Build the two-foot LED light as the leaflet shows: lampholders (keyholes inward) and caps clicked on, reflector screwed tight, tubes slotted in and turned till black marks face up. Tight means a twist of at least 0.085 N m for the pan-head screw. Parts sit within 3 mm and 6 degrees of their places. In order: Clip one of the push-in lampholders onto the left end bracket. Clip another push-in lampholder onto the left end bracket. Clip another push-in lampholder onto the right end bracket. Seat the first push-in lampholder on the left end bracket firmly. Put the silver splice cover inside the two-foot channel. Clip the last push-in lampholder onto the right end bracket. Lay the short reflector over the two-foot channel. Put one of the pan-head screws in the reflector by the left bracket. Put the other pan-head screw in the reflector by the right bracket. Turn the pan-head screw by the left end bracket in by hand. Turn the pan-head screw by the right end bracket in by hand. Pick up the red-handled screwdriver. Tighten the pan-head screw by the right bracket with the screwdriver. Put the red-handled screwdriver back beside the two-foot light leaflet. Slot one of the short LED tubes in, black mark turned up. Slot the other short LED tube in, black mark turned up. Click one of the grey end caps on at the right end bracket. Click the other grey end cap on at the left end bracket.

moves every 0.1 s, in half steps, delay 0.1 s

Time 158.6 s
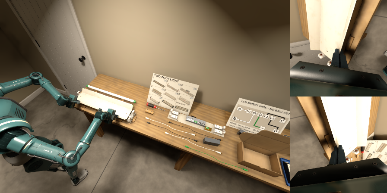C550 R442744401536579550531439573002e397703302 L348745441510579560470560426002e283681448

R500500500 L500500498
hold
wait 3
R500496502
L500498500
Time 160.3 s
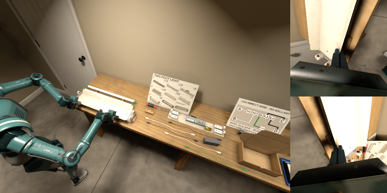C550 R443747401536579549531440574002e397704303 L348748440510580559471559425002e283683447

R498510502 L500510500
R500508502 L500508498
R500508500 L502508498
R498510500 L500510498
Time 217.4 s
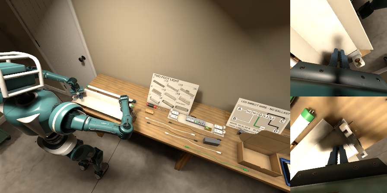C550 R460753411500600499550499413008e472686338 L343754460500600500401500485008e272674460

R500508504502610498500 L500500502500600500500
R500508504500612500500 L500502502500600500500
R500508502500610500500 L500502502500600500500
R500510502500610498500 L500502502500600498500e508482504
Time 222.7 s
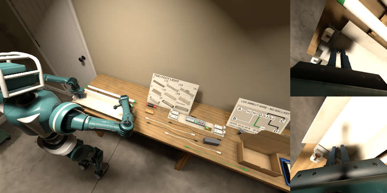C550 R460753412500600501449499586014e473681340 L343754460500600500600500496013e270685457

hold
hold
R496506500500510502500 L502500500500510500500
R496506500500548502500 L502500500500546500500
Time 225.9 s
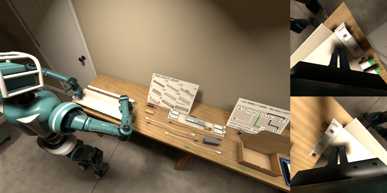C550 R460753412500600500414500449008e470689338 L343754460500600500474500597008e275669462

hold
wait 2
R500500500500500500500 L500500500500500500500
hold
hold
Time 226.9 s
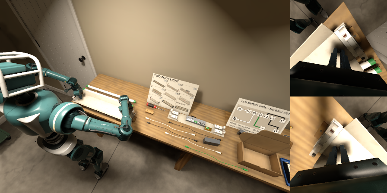C550 R460753412500600500414500449017e471689338 L343754460500600500474500597014e275669462

R500496500500502500500 L500494500
R500488500 L500484500
R500470500500502500500 L500466500
R500454502 L498452502500498500500
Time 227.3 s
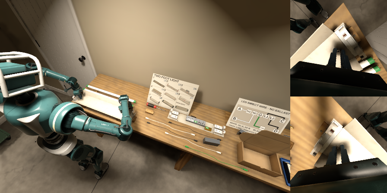C550 R460750412500600500414500450014e471688337 L343750460500600500474500597014e274667462

R500460502500482500500 L500460500500468500500
R500482500500458500500 L500484500500424500500
R500498500500442502500 L500498500500398502500
R500502500500438502500 L500502500500392502500
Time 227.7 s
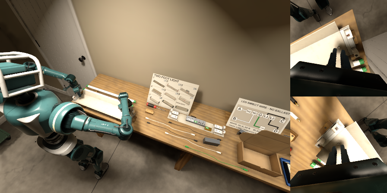C550 R460745412500600500429500429014e472686337 L343745460500600500434500575014e272666461

R500500500500438500500 L500500500500390500500e500506498
R500500500500438500500 L500500500500390500500
R500500500500438500500 L500500500502390502500
R500502500500438502500 L500502500500390502500
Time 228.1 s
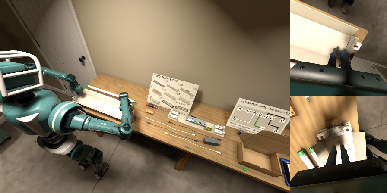C550 R460745412500600500468500405014e472685337 L343745460500600500400500505014e272668461

R500500500500438502500 L500500500500390500500e500504500
R500500500500438500500 L500500500502390500500
R500500500500440500500 L500500498500392502500
R500498500500438500500 L500500500500390502500
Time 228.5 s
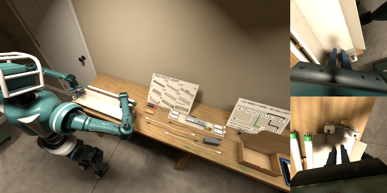C550 R460745412500600500513500401014e472685337 L343745460500600500427500432014e271669461

R500502500500438500500 L500500500500388502500
R500500500500438502500 L500500500502390500500
R500500500500440502500 L500500500502392500500
R500500500500438500500 L500500500500390502500
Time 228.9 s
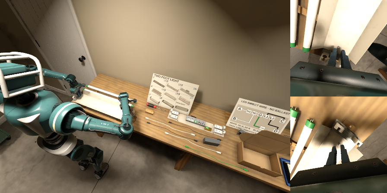C550 R460745412499600500555500417014e472684338 L343745460500600500500500400014e270672460

R500500500500438500500 L500500500500390502500e498508498
R500500500500438500500 L502500500500392500529
R500480500500456502500 L506492508502426496500
R500454500 L509484516503474488500
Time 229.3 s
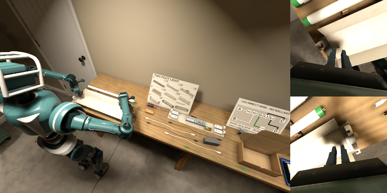C550 R460744412500600500584500446014e473683338 L343745460501600500565499424026e269674460

R500440502500496500500 L519476527507506480500
R500444500 L524476535507520474500
R500464500 L526484539507524472500
L526494539507524472500
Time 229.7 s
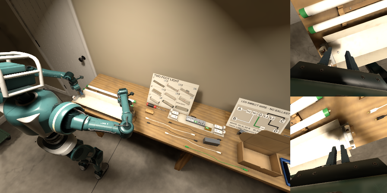C550 R460733412500600500585500447014e473680338 L348740467518598503556493418043e265673458

L528498537509522470500
L528498537509522470500e480504491
L526498537509522470500
L526496537507522470500
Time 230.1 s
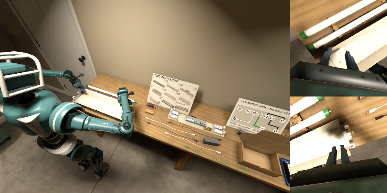C550 R460733412500600500585500447014e473680338 L353739475539592505539488409043e261674456

L526496537507522470500
L526494537509522470500
L526494535509522470500
L526494535509524470500
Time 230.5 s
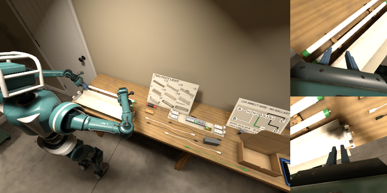C550 R460733412500600500585500447014e473680338 L359738483558582502521487403043e259678455

L526496535509524470500
L524494535509522470500
L524494535509522470500
L524494535509522470500
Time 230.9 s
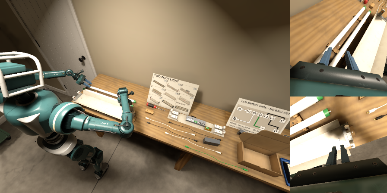C550 R460733412500600500585500447014e473680338 L364737491574567496502491400043e262685454

L522494535509522472500
L523492533509522472500
L519494527507518476500
L513496519505512484500
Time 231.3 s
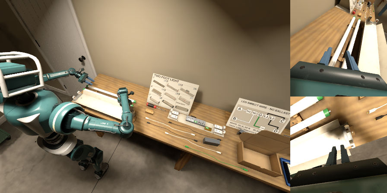C550 R460733412500600500585500447014e473680338 L369736497584553487486498401043e270693454

L508498510504506490500
hold
hold
hold
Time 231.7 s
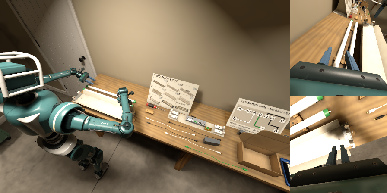C550 R460733412500600500585500447014e473680338 L369736499586550485483500401043e272695453

B500499500
B500497499
B501493498
B502490496
B502487495
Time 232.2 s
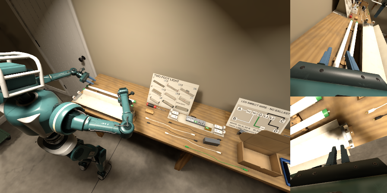C550 R462733411500600500585500447014e476680336 L372736498586550485483500401043e275695453

B502484495
B502481494
B503479493
B503476492
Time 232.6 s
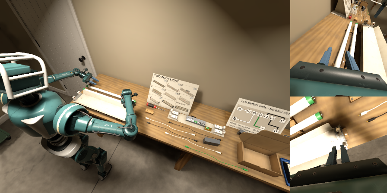C550 R470733407500600500584500445014e483680332 L381736496585550484481500402043e284695452

B504473491
B504471490
B504469489
B504467489
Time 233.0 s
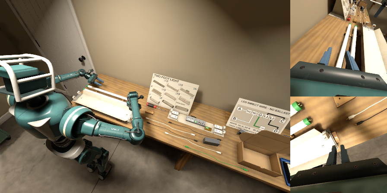C550 R483733400500600500582500443014e494680325 L397736492585550481479500402043e299695451

B504465488
B505464488
B505462487
L500500500 B505461487
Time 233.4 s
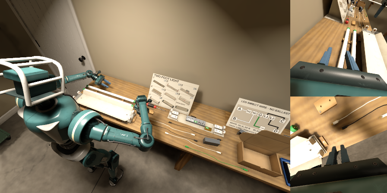C550 R499733391500600500580500440014e508680315 L416736485584550478475500403043e317695448

B505461487
B505460487
B505459486
B505459486
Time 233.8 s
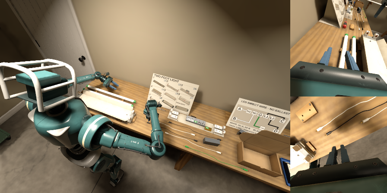C550 R517733380500600500578500437014e523680304 L437736478583550475471500404043e337695444

B505459486
B505460486
B505462487
B505463487
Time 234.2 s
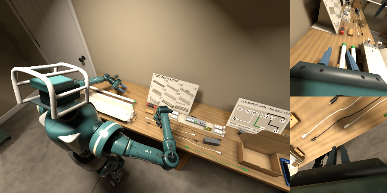C550 R535733368500600500575500434014e537680292 L460736469582550472467500405043e358695440

B505463488
B505464488
B504466489
B504468489
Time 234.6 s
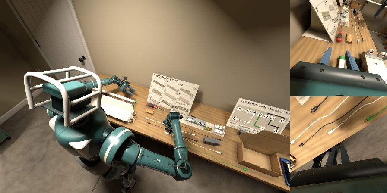C550 R551733357500600500573500431014e550680280 L479736460581550469464500407043e376695435

B504470490
B504472490
B503475491
B503477492
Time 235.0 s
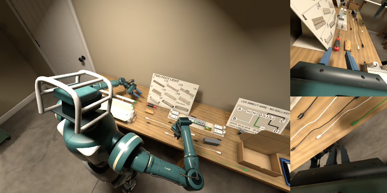C550 R563733347500600500570500429014e559680271 L494736453580550466461500408043e390695431

B503479493
B503482494
B502486496
B501489497
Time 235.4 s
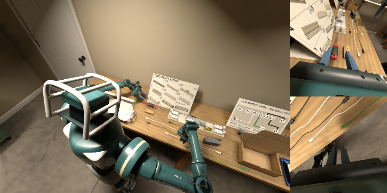C550 R571733341500600500569500428014e565680265 L505736448579550465459500409043e399695428

B501492497
B501495498
hold
hold
